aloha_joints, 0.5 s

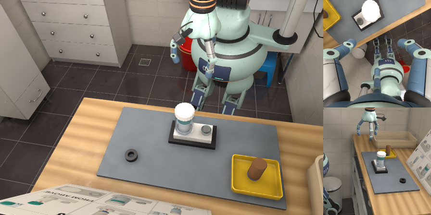R joints -8 -4 120 -1 57 136, 344 49 258, 0 0 -100, -60 -80 0, 105, tips 0 -60 147, 52 30 147, -52 30 147. Torso joints 287. Base. Camera 824 263 670, -52 -38 -76, -54 84 -5
[-0.142, -0.066, 2.089, -0.016, 1.000, 2.368, 0.74, 0.000, -0.060, 0.147, 0.052, 0.030, 0.147, -0.052, 0.030, 0.147, 0.287, 0.000, 0.000, 0.000]

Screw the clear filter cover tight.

done
